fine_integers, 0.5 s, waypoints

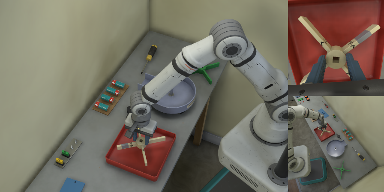R 388 397 81, 0 0 -100, 92 40 0, 39. Base. Camera -209 954 1268, 48 -46 -75, -69 -72 0
38842,39741,8071,17208,26214,-18,3879,0,0,0

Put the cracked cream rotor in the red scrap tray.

38709,39823,2540,17109,26262,-4,3402,-64,0,5
